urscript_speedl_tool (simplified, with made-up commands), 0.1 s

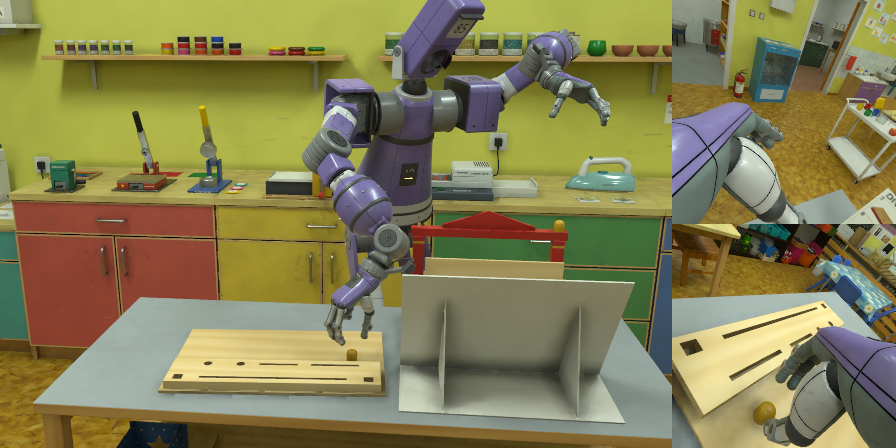R 35 636 1390, 1 100 -2, -91 0 -41, 41, tips 15 19 124, 24 75 125, 6 76 125, -10 40 66. L 582 191 1674, -18 66 -73, -97 0 24, 96, tips 15 12 123, 21 -106 124, 4 -106 125, -13 -107 122. Base. Camera 704, 0 27 96, 100 0 0

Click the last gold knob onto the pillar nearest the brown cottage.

right: speedl(in_tool([-0.001, -0.001, 0.025, 0.01, -0.04, 0.01]), a=5)
right: rq_move(144)
right: set_thumb([0.000, 0.000, 0.000])
right: set_index([0.000, 0.000, 0.000])
right: set_middle([0.000, 0.000, 0.000])
right: set_ring([0.000, 0.000, 0.000])
left: speedl(in_tool([0.000, 0.000, 0.000, 0.00, 0.00, 0.00]), a=5)
left: rq_move(0)
left: set_thumb([0.000, 0.000, 0.000])
left: set_index([0.000, 0.000, 0.000])
left: set_middle([0.000, 0.000, 0.000])
left: set_ring([0.000, 0.000, 0.000])
set_base([0.000, 0.000, 0.00])
